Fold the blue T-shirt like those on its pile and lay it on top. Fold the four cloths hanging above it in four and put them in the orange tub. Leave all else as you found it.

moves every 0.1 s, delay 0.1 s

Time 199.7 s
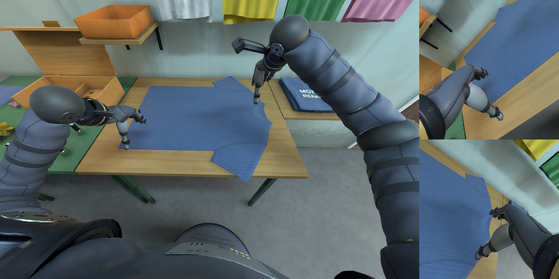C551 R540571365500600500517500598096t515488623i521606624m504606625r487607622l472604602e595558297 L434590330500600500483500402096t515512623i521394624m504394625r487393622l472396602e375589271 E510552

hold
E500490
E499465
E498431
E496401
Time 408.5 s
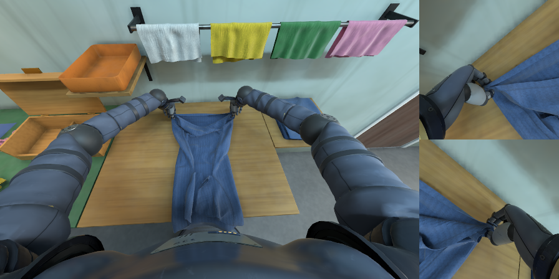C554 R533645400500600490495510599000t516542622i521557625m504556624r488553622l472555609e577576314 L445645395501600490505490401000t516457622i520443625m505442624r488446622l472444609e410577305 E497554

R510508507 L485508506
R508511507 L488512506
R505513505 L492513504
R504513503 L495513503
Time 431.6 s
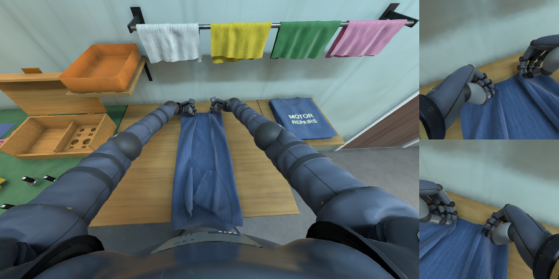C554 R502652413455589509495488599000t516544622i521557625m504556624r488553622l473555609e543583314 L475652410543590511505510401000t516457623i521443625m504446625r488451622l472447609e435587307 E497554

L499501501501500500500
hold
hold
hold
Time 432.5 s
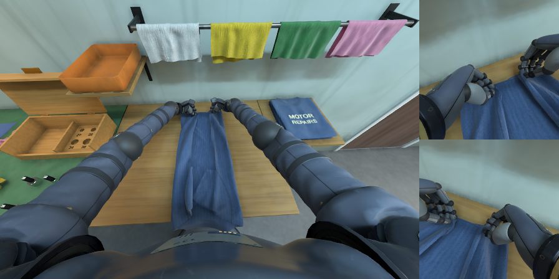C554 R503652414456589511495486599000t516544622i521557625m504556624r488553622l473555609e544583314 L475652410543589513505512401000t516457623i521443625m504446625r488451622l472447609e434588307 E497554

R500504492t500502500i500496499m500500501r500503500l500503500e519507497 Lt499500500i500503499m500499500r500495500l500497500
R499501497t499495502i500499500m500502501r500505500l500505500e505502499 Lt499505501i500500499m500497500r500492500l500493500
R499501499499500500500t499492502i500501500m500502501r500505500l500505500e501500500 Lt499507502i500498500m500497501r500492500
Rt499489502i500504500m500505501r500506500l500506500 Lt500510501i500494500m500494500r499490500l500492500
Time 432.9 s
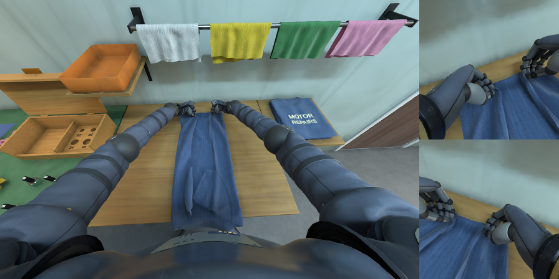C554 R503653412456589511495485599001t515541623i521557625m504557625r488556621l473558609e552587313 L475653409543589513505512401001t515460623i521444625m504444625r488446621l472443609e432589306 E497554

R501500501t500492501r500505500 Lt500506501r499491501
Rt500496500r500504500 L500500500i500497500m500496500r499492501
Rr500503500 Lm500499500r500494501
Rt500498500i500503500m500503500r500503500l500503500 Lt500503500i500498500m500498500r500492501l501497500
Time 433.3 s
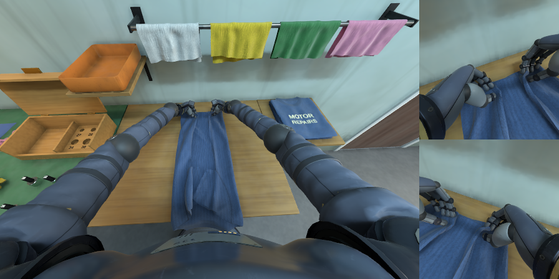C554 R504653412456589510495486599014t515532624i521561625m504561625r488562621l472563609e552587313 L474653409543589513505512401013t515467625i521439625m504438625r487438621l472437609e432589306 E497554

Li500498500
Ri500502500 Ll500498500
hold
Rt500497500i500503500m500503500r500503500l500503500 Lt500503500i500497500m500497500r500495500l500497500
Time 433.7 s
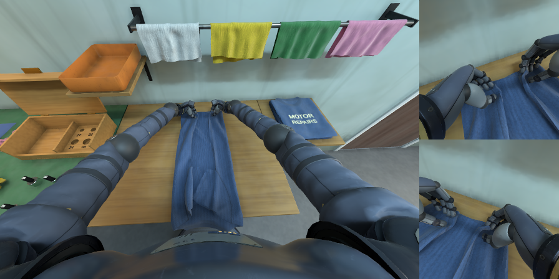C554 R504653412456589510495486599018t515531624i521564625m504564625r488564621l472566609e552587313 L474653409543589513505512401018t515470624i521437625m504436625r488433621l472434609e432589306 E497554

hold
Lr500496501
hold
Rt500497500i500502500m500502500r500503500l500502500 Lt500503500i500497500m500498500r499497501l500498500
hold
Rl500502500 Ll500498500
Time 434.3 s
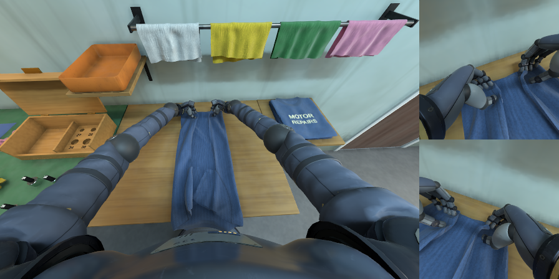C554 R503653412456589510495486599025t514527624i521567625m504567625r488567621l472569609e552587313 L474653409543589513505512401024t515472624i521434625m504433625r488430622l473431609e432589306 E497554

hold
Rt501499500i500501500m500501500l500502500 Lt500501500i500499500m500499500r500497500l500498500
Rl500501500 Ll500499500
hold
Lr500498501
Lr500499501
hold
Lr500499500
R501496500t500499500i500501500m501501500r500502500l500501500 L500497500500500501500t500502500i500499500m500499500l500499500
R502491499501500499500 L499492499501500501500e487495501
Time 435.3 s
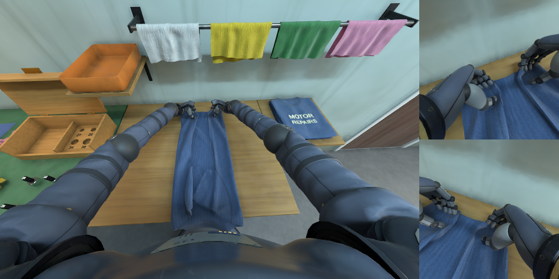C554 R503653412456589510495486599029t515525624i521569625m504569625r488569621l472572609e553586313 L474653409543589513505512401029t515475624i521431625m504431625r488429622l473428609e431589306 E497554

R505485498501500497500t500497500i500502500m500502500r500503500l500502500 L495485498502500503500t500503500i500498500m500498500r500497500l500498500
R508480496501501495500 L490480497502500506500r500499500
R511478496502502493500i500502500m500502500l500502500 L486477497503499508500m500498500l500498500
R512482497502502491500 L482481497503498509500
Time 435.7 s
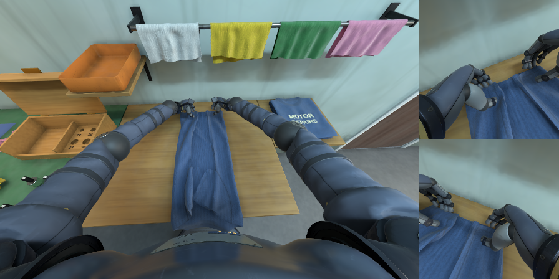C554 R506647411460591512495485599033t515523624i521571625m504571626r488572621l472573609e562584314 L472648408538591515505515401033t514477624i521429625m504429625r488427622l473427609e424586306 E497554

R512486498503502490500 L480486498502498509500t501501500i500499500
R511491499503501491500 L480490500501498509500
R509494500502501492500 L483494500501499508500
R506496500502501494500 L488497499501499506500
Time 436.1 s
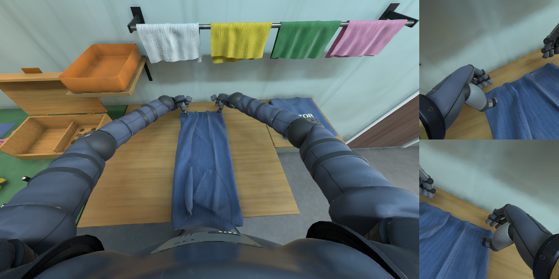C554 R512641411475595517495481598035t515522624i521572625m504572626r488572621l472574609e570580314 L462641408523595520505519402035t515478624i521428625m504428625r488427622l472426609e415583305 E497554

R504498500 L492499499500499504500
R502500500500500499500
hold
hold
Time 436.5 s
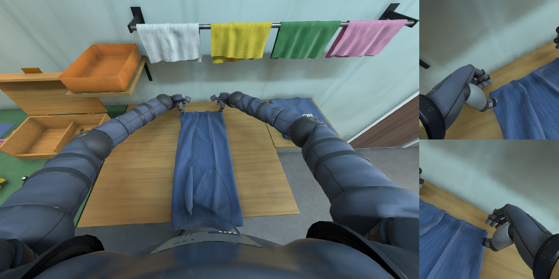C554 R514640411479596519495480598035t515522624i521572625m504572626r488572621l472574609e571580314 L459640408519596520505520402036t515478624i521428625m504428625r488427622l472426609e414583304 E497554

hold
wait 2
R500499499e503500502 L500499500e497501501
Re505502502 Le495504501
Re505506502 Le494507501
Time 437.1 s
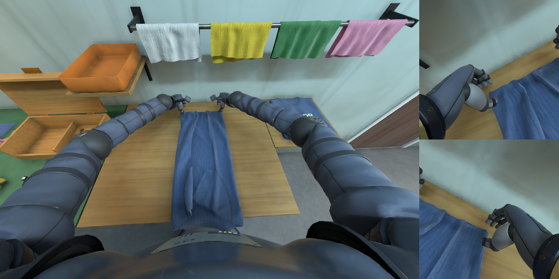C554 R513640411479596518495480598035t515522624i521572625m504572626r488572621l472574609e571579314 L460640408519596520505520402036t515478624i521428625m504428625r488427622l472426609e414582305 E497554

Re505507502 Le494508501
Re505508502 Le494509501
Re505510501 Le494510501
Re505510502 Le494511501
